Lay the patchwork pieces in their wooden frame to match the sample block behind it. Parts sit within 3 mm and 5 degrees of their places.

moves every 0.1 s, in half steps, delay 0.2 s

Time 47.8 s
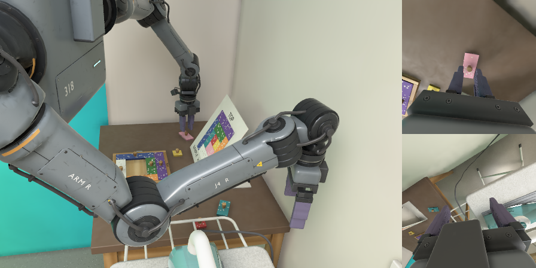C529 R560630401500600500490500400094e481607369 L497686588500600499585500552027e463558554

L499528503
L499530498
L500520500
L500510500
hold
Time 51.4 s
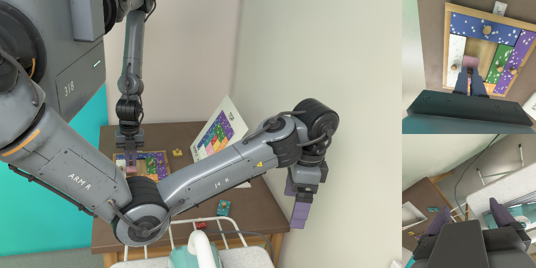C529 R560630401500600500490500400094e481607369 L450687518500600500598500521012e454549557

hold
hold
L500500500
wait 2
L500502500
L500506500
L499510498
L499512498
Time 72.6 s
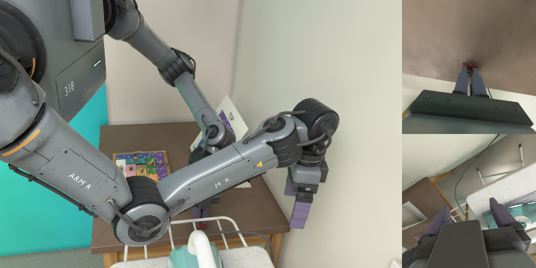C529 R560630401500600500490500400094e481607369 L512693456500600500597500523012e488595521

L487444519
L472444536
L454464560
L441486574
L435498581500502500500
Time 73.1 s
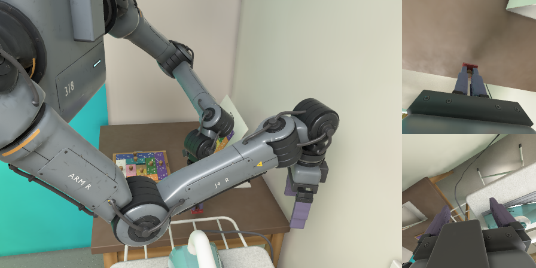C529 R560630401500600500490500400094e481607369 L508681461500600500597500523012e487590527

L437500580
L435500581
L435500581
L436500583
L437500580
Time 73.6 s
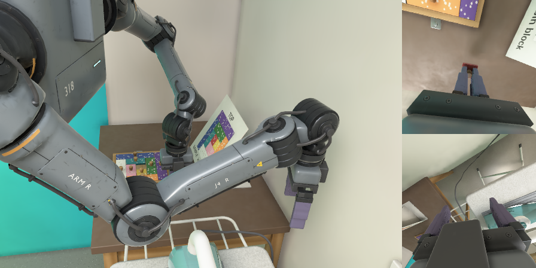C529 R560630401500600500490500400094e481607369 L490680483500600500598500522012e471576545

L437500580
L437500580
L436500583500502500500
L437502580
L440504577
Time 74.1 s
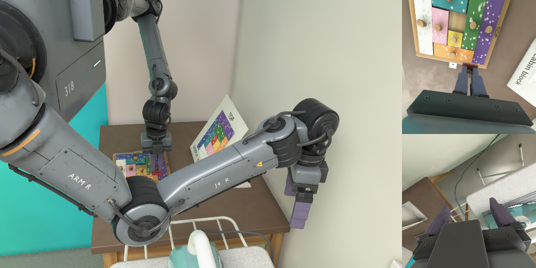C529 R560630401500600500490500400094e481607369 L472680506500600500598500522012e458555555

L447510569
L459522551
L473534529
L488532512
L497522503
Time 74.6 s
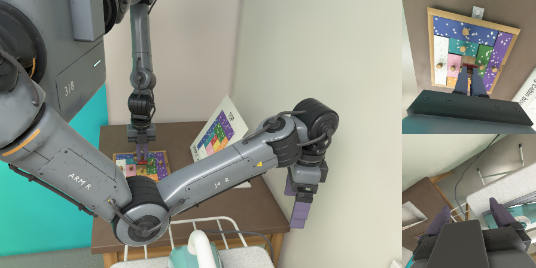C529 R560630401500600500490500400094e481607369 L458683523500600500598500521012e454544557

L500514500
L500508500
hold
hold
hold
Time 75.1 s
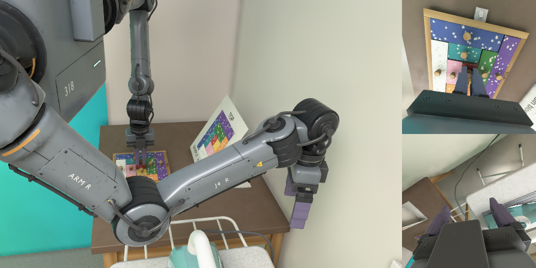C529 R560630401500600500490500400094e481607369 L458688524500600500598500521012e454549557

L502502499
L502506499
L500510500
L499510498
L500510500
L501508502
hold
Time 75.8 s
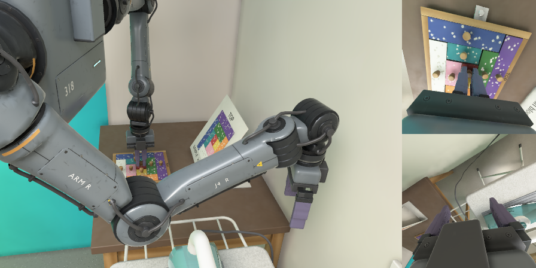C529 R560630401500600500490500400094e481607369 L458690524500600500598500521012e454551556

hold
L499500498500500500515
hold
hold
hold
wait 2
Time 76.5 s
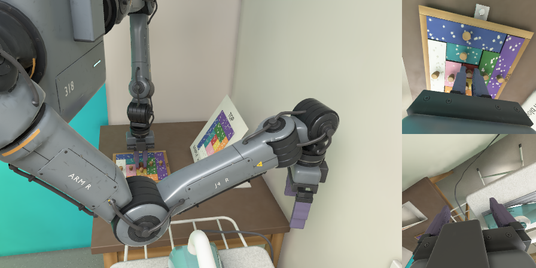C529 R560630401500600500490500400094e481607369 L458691524500600500598500521025e454551556

L500492500
L500476500
L499454503500500500539
L496434502
L493426499
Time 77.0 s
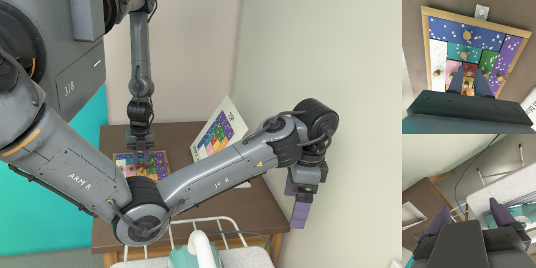C529 R560630401500600500490500400094e481607369 L458688524500600500598500521027e454549557

L486428498
L479436496e486436498
L474450496e488448497
L478464494
L481474495
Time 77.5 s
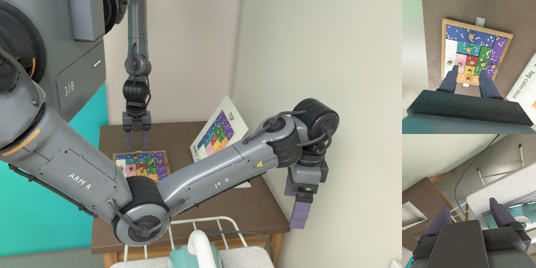C529 R560630401500600500490500400094e481607369 L454670524500600500598500521056e453531557

L488484497
hold
L500498500
hold
hold
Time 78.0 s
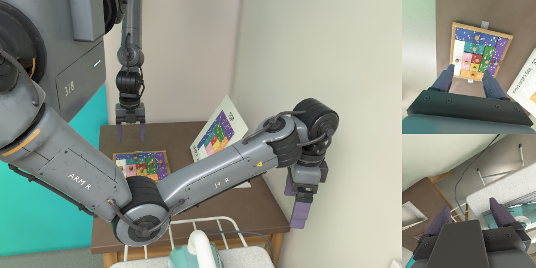C529 R560630401500600500490500400094e481607369 L450663523500600500598500521066e452524556

hold
hold
hold
hold
hold
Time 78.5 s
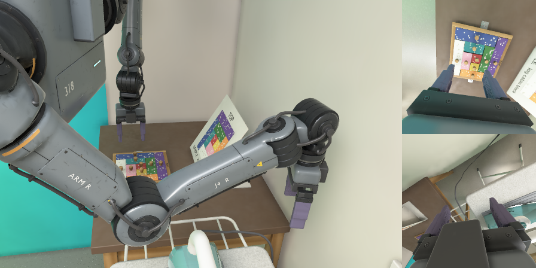C529 R560630401500600500490500400094e481607369 L450663523500600500598500521066e452524556

hold
hold
hold
hold
hold
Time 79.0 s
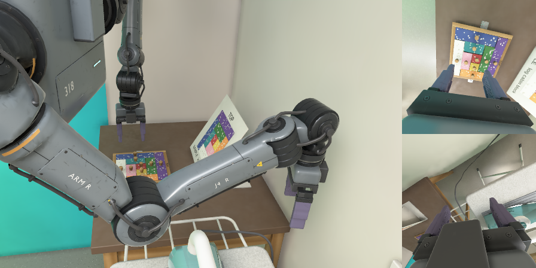C529 R560630401500600500490500400094e481607369 L450663523500600500598500521066e452524556

done
